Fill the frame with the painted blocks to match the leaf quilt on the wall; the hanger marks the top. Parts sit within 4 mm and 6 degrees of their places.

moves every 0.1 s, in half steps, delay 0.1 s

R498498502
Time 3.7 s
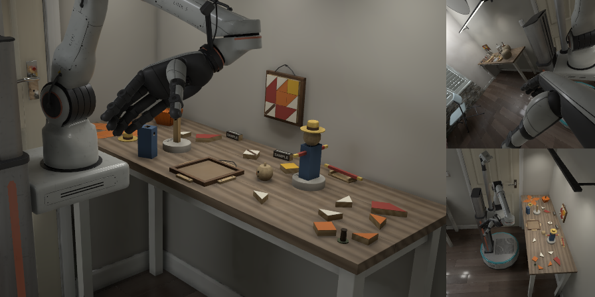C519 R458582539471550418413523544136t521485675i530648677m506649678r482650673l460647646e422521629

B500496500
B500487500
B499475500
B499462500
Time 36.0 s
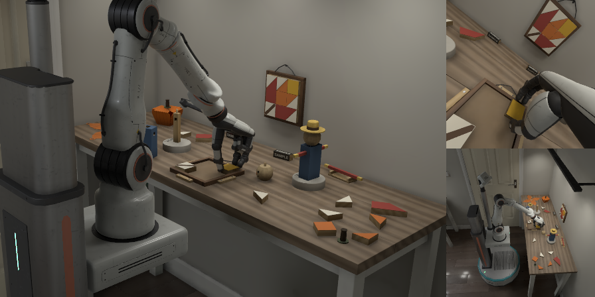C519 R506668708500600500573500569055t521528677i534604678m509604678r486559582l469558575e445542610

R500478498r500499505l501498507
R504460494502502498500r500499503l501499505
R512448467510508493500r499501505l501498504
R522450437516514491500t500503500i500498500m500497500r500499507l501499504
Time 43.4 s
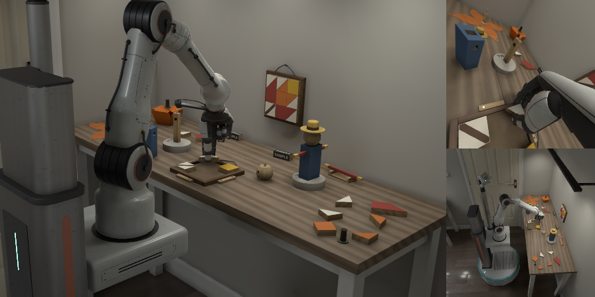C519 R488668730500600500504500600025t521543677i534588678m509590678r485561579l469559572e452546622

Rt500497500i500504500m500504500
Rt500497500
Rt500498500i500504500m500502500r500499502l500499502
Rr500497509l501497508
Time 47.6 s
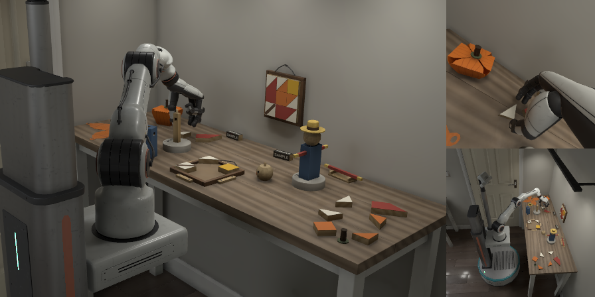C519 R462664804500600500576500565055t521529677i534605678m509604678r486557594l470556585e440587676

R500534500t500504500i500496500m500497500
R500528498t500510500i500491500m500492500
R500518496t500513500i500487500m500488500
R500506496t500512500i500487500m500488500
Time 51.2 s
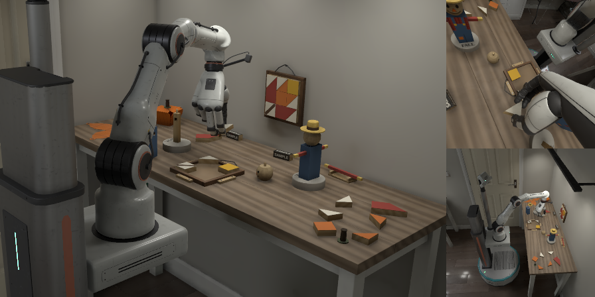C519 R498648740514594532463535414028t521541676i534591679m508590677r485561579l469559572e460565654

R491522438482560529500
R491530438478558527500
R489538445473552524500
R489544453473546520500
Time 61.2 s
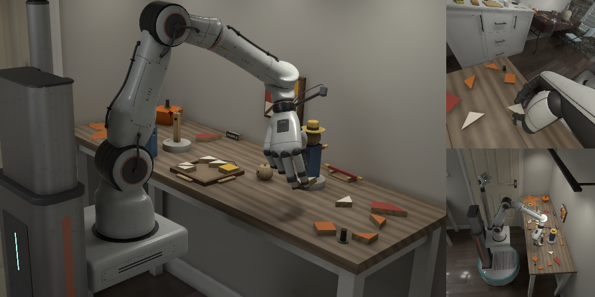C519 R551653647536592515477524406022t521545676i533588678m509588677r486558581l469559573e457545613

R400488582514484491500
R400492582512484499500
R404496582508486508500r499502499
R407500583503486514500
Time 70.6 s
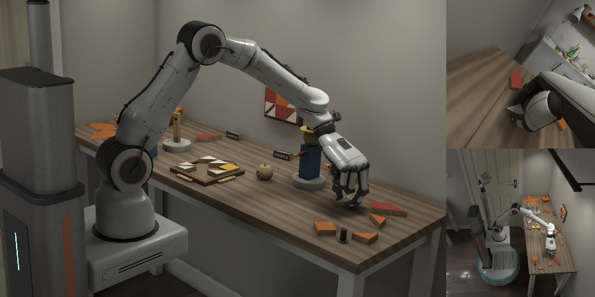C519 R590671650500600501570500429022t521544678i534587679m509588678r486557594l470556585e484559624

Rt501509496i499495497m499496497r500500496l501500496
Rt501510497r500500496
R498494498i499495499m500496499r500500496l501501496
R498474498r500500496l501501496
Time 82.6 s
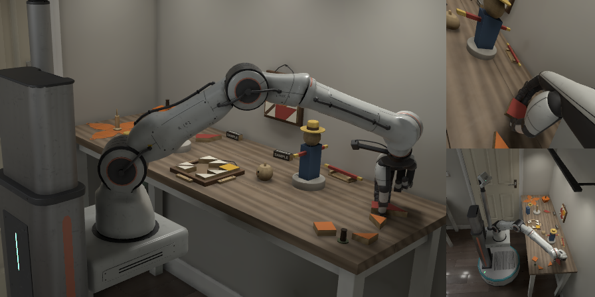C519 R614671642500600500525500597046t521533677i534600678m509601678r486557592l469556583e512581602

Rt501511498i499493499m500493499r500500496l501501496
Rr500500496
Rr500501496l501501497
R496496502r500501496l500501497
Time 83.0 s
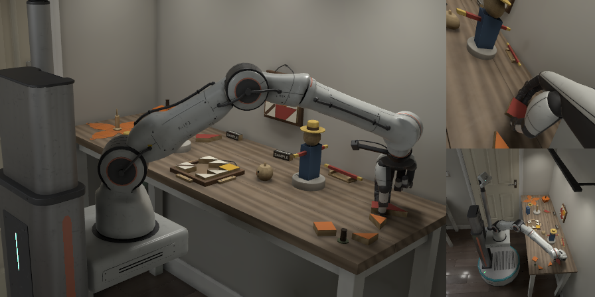C519 R614671642500600500525500597045t521533677i533599678m509599678r486557587l470557578e512581602

hold
Rm500495498r500501496l500501497
hold
Rr500501497l500501497
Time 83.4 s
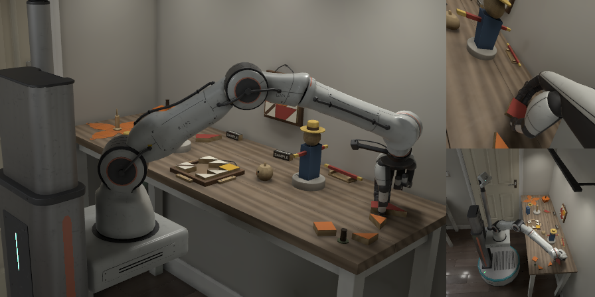C519 R614671642500600500525500597045t521533677i533599678m509599678r486558583l469558575e512580602

Rr499501497
R496484500
R496462500r499502499
R484436503502498494500
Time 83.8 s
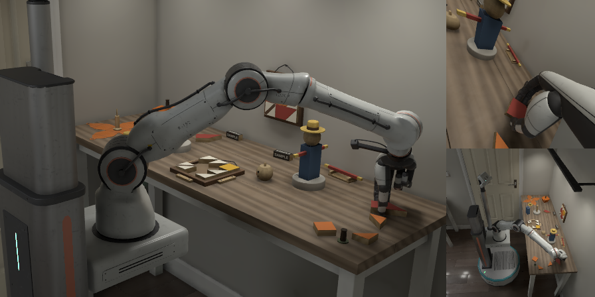C519 R614669642500600500525500597045t521533677i533599678m509599678r485559580l469559573e511579602

R462418506505496486500
R439418511505492480500
R421430516505488476500
R409446521505486478500
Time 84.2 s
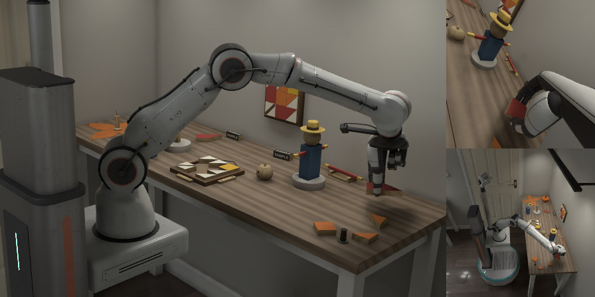C519 R605653644512599503520494598045t521533677i533599678m509599678r485560580l469559573e494561602

R397454524507482478500
R384458531507480478500
R380464533507480480500
R378470537505478482500
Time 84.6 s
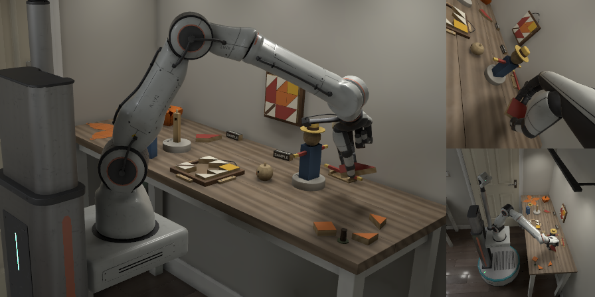C519 R583643651530595511506487599045t521533677i533599678m509599678r485560580l469559573e468547601

R382476539505478484500
R380478545507478488500
R384484547506478492500
R385488551506476494500
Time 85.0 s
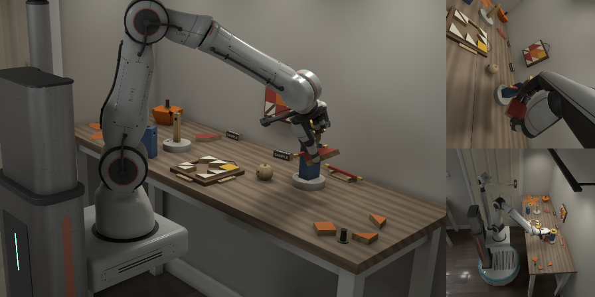C519 R558638660541589520488483598045t521533677i533599678m509599678r485560580l469559573e445542599

R389490552504474498500
R391492556504474502500
R391496562502474504500
R395500564500474508500
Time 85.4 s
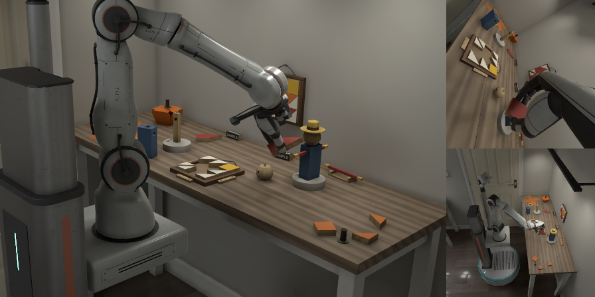C519 R533636672540587529470482594045t522533677i533599678m509599678r485560580l469559573e431542596

R400502568499474510500
R402506574495472514500
R404510580491472517500
R410516581487474517500
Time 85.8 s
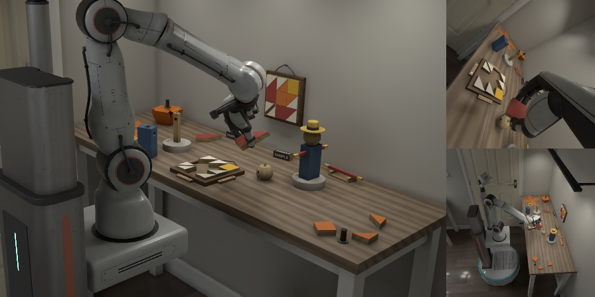C519 R511638687529590532454483587045t522533677i533599678m509599678r485560580l469559573e431542594

R413524587483474519500
R419530589479474519500
R425542588475476519500
R431552588473478518500
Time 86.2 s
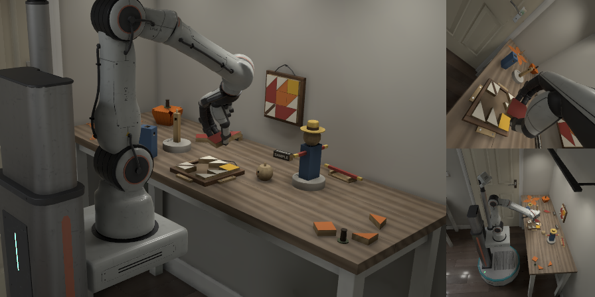C519 R491644704512597521440490580045t521533677i533599678m509599678r485560580l469559573e443542603

R446564575475480515500
R459570558477486513500
R476564535484492509500
R491548515494496504500
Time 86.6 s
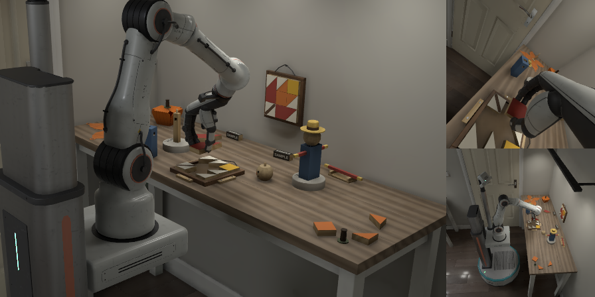C519 R480658718501600502431500573045t521533677i533599678m509599678r485560580l469559573e455546622

R498524504
hold
hold
hold
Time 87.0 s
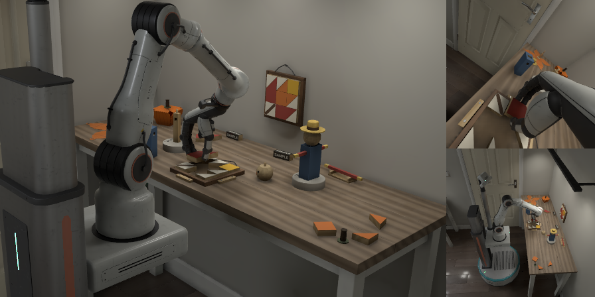C519 R479663719500600500430500572045t521533677i533599678m509599678r485560580l469559573e456547624

R500500498
hold
R502500498500502500500
R504502496
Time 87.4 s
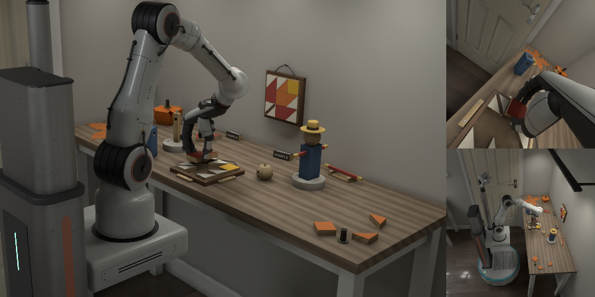C519 R479663719500600501431500572045t521533677i533599678m509599678r485560580l469559573e456547624

R502506496
R500508498t502512498m499495499r500501499
R500510498
R500510498
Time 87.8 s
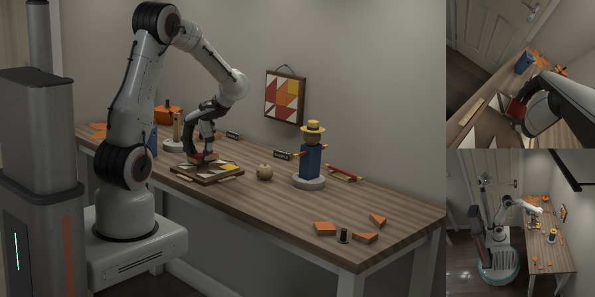C519 R480665719500600501431500573045t522533677i533599678m509599678r485561580l469559573e457548625

R500510498
R500510498
R500508498
R500504498
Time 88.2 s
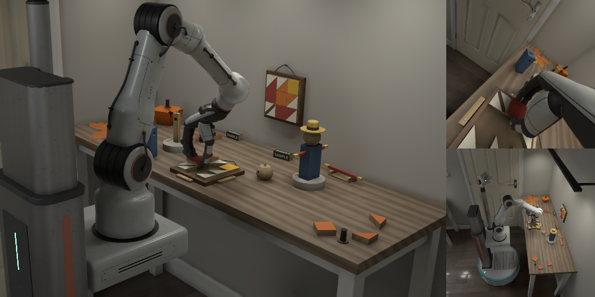C519 R480667719500600500431500573045t522533677i533599678m508599678r486561580l469559572e458548626

R498500498
R496500500
hold
hold
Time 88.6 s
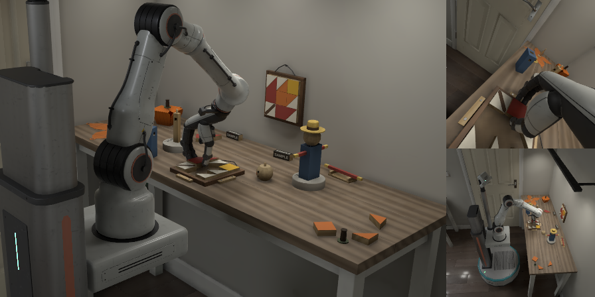C519 R479668719500600501431500573045t522533677i533599678m508599678r486561580l469559572e458548627

hold
Rt500507499i500497499m500497499
Rt500501500i500499500m500499500
Rt500499500i500501500m500501500
Rt500499500i500502500m500502500
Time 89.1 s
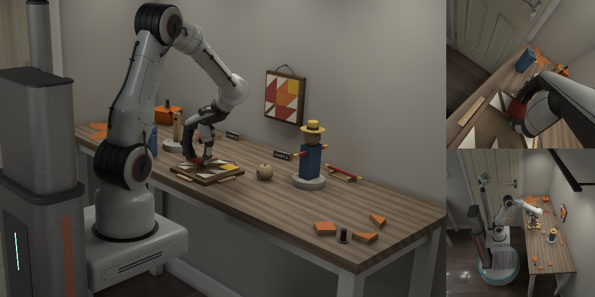C519 R479668719500600501431500573047t522531677i533599678m508600678r486561580l469559572e458548627

Rt500499500i500503500m500503500
Rt500498500i500504500m500503500
Rt500496500i500505500m500504500
Rt500497500i500505500
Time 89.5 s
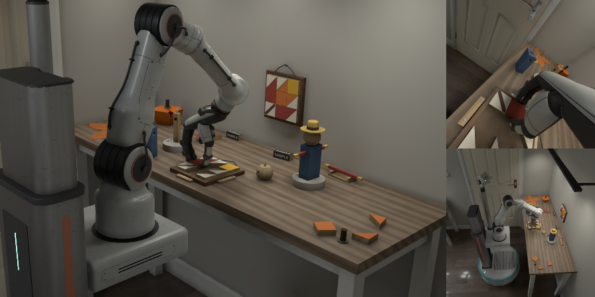C519 R479668719500600501431500573053t522529677i533603678m508603678r486561580l469559572e458548627

Ri500503500
Ri500500501
Ri500499500
Rm500501500
Rr501500500l499500500
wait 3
Rr499500500l501500500
R502498496
hold
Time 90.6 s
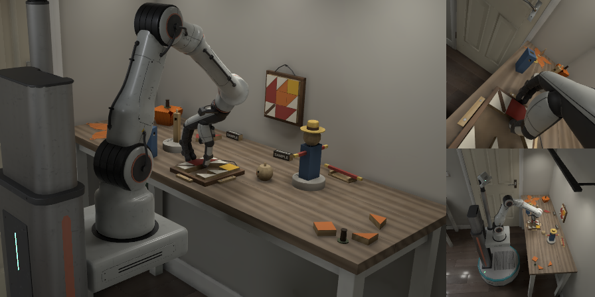C519 R479668719500600501431500573056t522527677i533605678m508605678r486561580l468559572e458548626

hold
Rr500499502l501499502
Rr500497509l502496505
R500496498t500498500i500502500m500502500l501498504
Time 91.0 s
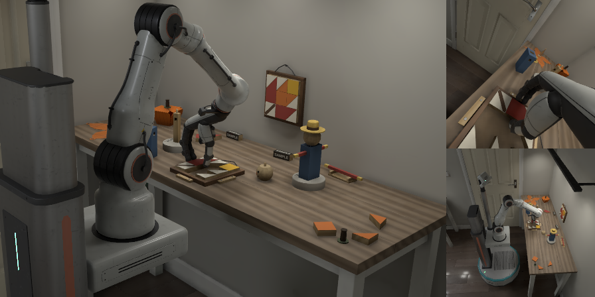C519 R480668719500600501431500573056t522527677i533605678m508605678r486559582l469558575e458548626

R500478500502502500500t500497500i500503500m500503500r500499505l501498508
R498454502508502498500r500500503
R497444518524506493500r500500503l501499505
R496448538539514490500l501500503
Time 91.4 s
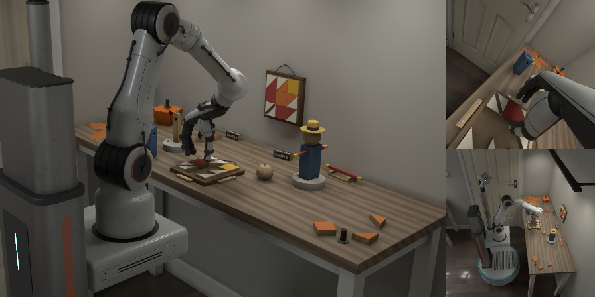C519 R479660721503600509433495574062t522525677i533608678m509608678r486558590l469556582e454546621

R497462554544518492500r500500503
R499474560542520494500r500500503
R502482566538520496500l500500501
R500486572534522500500r500499502
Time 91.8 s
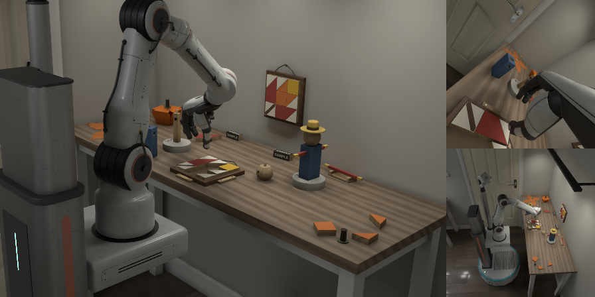C519 R479653736510592537444475579062t522525677i533608678m509608678r486558593l470556584e450544617

R501490582530524504500r500499501
R504492598525526509500
R505494616517528515500
R503500620503530518500
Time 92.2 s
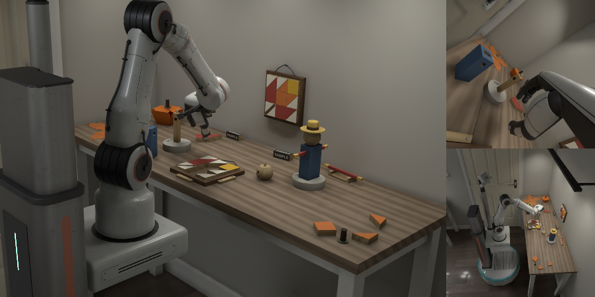C519 R480651758512587549462459583062t522525677i533608678m509608678r486557594l470555585e453547627

R502500612493528518500
R501500586487522515500
R502498564487516511500
R501498548488512509500
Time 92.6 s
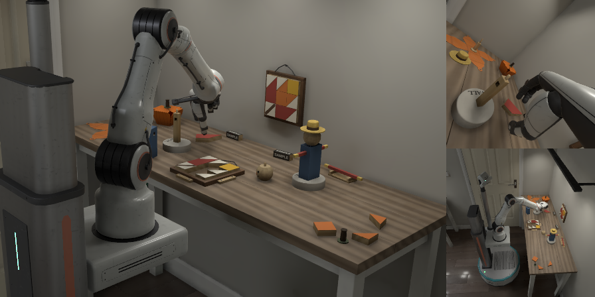C519 R480653777508592537481465592062t522525677i533608678m509608678r486557594l470555585e455554640

R502498540490510507500
R502500538488510507500
R502502534488510507500
R502504534486508505500
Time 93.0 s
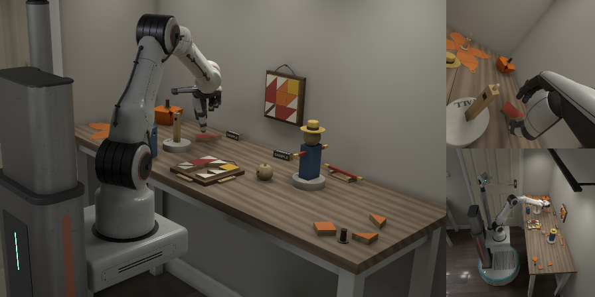C519 R480654785505596527490474596062t522525677i533608678m509608678r486557594l470555585e455558648

R500504532486508505500
R500506534484508505500
R500514536478510505500
R504520534476510505500
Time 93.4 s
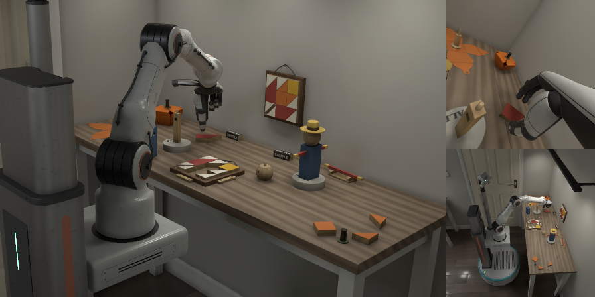C519 R480657792502599512497488599062t522525677i533608678m509608678r486557594l470555585e457567658

R503526526480508505500
R503524516486504503500
R500512506494502500500
hold
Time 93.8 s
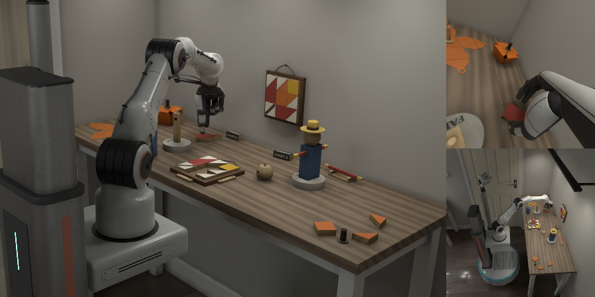C519 R480662796499600500501500600062t522525677i533608678m509608678r486557594l470555585e458576666

hold
hold
R500510496
R500522496
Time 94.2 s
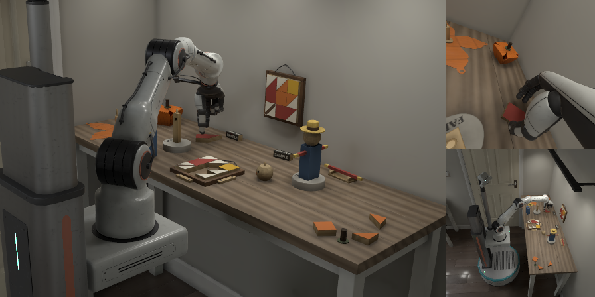C519 R480662796500600500501500600062t522525677i533608678m509608678r486557594l470555585e458576666

R500532498
R502532498t500503500i500497500m500497500
R500526496t500509500i500492500m500492500
R500516496t500513500i500488500m500488500
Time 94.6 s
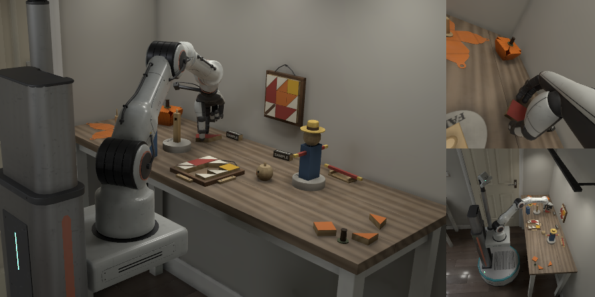C519 R481670796500600500501500600056t522527677i533605678m508605678r486557594l470555585e459578667

R500506498t500512500i500489500m500489500
Rt500503499i500499500m500499500r500500499l501500499
Rt500507498i500499499m500499499r500500496l501501497
Rt501511497i499497499m500498498l501501496
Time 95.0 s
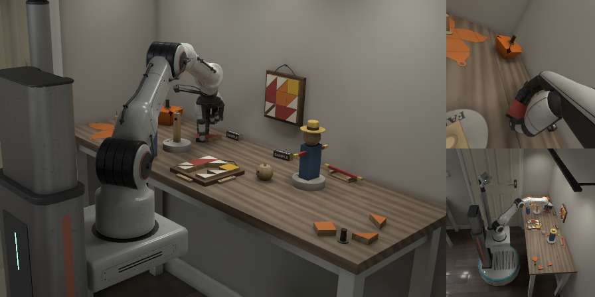C519 R480671796500600500501500600046t522532677i534600678m509600678r486557593l470556584e459578667

Ri499496499m500496498r500500496
Rt501511498i499494499m500494498r500500496l501501496
R500494498r500500496
R500472496i500493499r500501496l500501497
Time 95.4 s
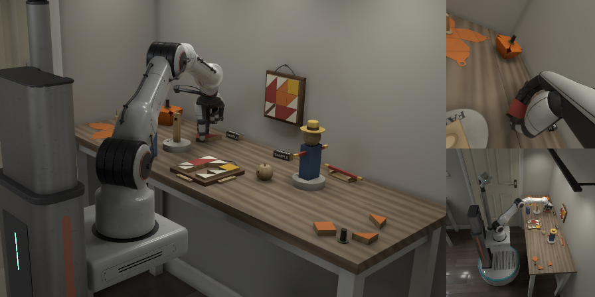C519 R481671796499600500501500600045t522534676i533600678m509600678r486557587l470557579e459578667

R500448492502500500500t500511498r500501496l500500497
R498436466508506498500
R498442438514514497500r499501496l500501497
R497452418516518497500
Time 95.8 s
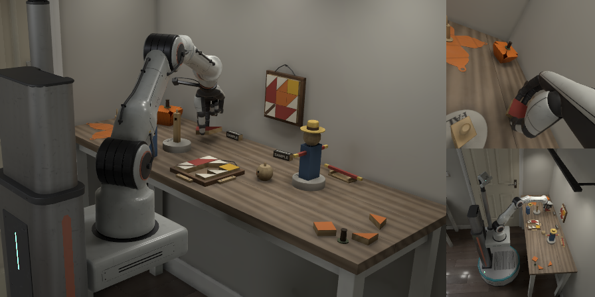C519 R480659790501600506506494600045t521534676i534599678m509600678r486558583l470558575e456567658

R497464406516520497500t501511498r499501497l500501497
R496472400514522499500
R497480406510520499500r500502498l500501498
R497486414506518502500
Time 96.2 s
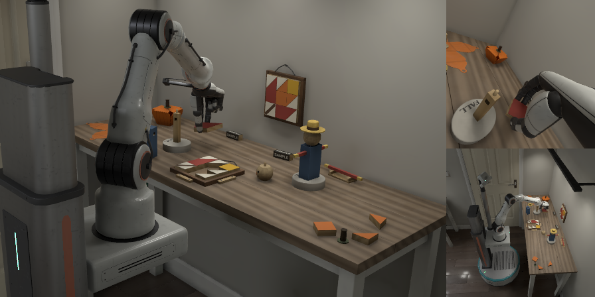C519 R480653770504598518522481596045t522534676i534599678m509600678r486559580l469559573e450551637

R496492424504516502500
R498492432502516502500
R499494442500512502500
R499496446498512502500
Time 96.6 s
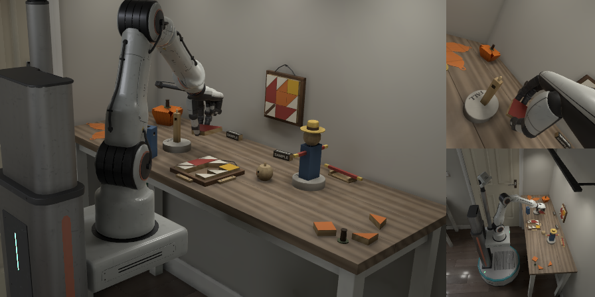C519 R480651756504597522533478592045t522534676i534599678m509600678r486560580l469560572e446546624

R499496446498512500500
R499496442498514500500
R498498436498516502500
R497502416496520504500
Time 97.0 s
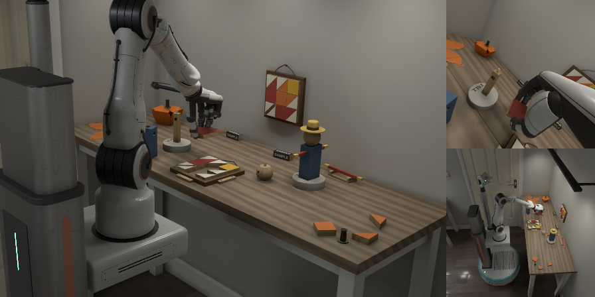C519 R480651743505598521543479588045t522534676i534599678m509600678r486560580l469560572e443543613

R496506392492526504500
R497510374488532507500
R499516372484532507500
R499528380480530509500
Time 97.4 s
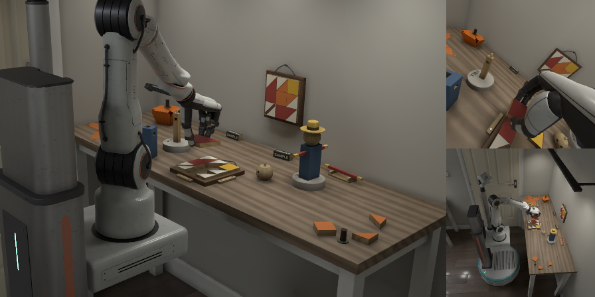C519 R479653718505599515561486578045t522534676i534599678m509600678r486560580l469560572e437542594

R500536396478526509500
R500542426480518507500
R500544456482510505500
R501532480488506503500
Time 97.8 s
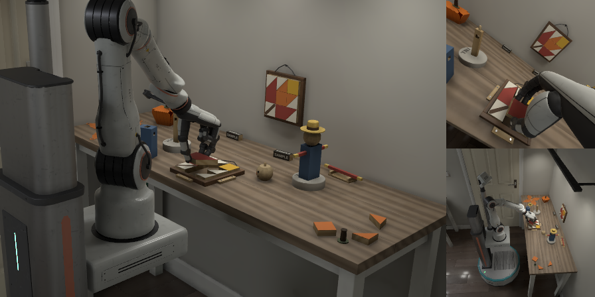C519 R479661700500600503572498569045t522534676i534599678m509600678r486560580l469560572e436542589

hold
Rt502511498r500501499
hold
hold
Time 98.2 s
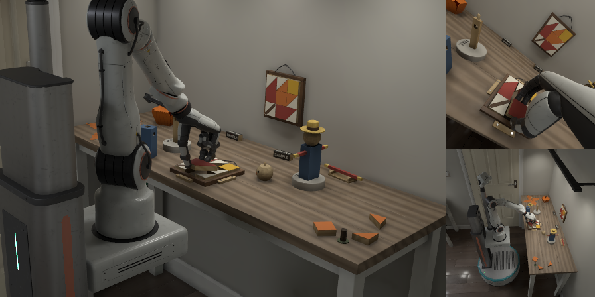C519 R479663700500600501573500568045t522534677i534599678m509600678r486561579l469560572e436542590

hold
hold
hold
R502500500
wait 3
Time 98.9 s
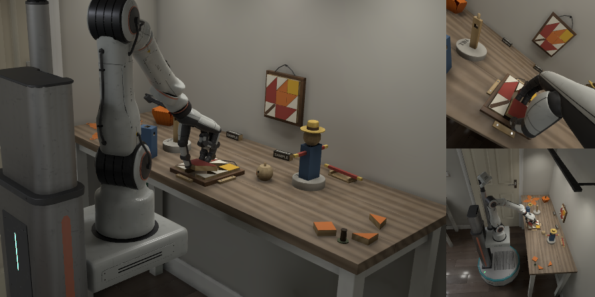C519 R479663700500600500573500568045t522534677i534599678m509600678r486561579l469560572e436542591

R500500498500498500500
R498504498
R500508498
R500510498
R500510498
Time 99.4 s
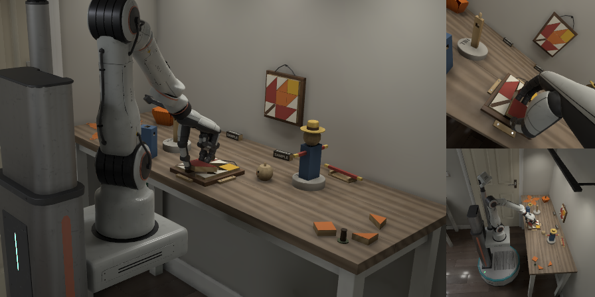C519 R479665700500600500573500569045t522534677i534599678m509600678r486561579l469560572e436542592

R500508498
R500508498
R500506500
R498502500
